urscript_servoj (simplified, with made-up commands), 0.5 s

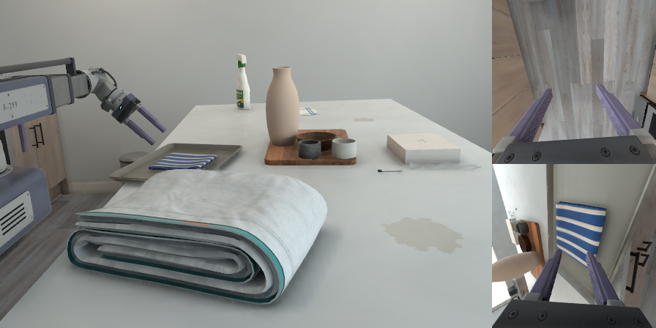R joints 4 86 86 -46 -89 6, 612 -384 90, -3 -71 -70, 16 69 -71, 44. L joints 0 158 184 0 -90 0, 793 170 18, 0 0 -100, 0 100 0, 80. Torso joints 682. Camera -729 -712 377, 96 5 -28, 4 -100 -4
right: servoj([0.0771, 0.086, 0.086, -0.7957, -1.5497, 0.1113])
right: rq_move(115)
left: servoj([0.0001, 0.158, 0.184, -0.0005, -1.5714, 0.0000])
left: rq_move(0)
set_torso([0.682])

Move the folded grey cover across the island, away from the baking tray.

right: servoj([0.0853, 0.075, 0.075, -0.7874, -1.6018, 0.2994])
right: rq_move(242)
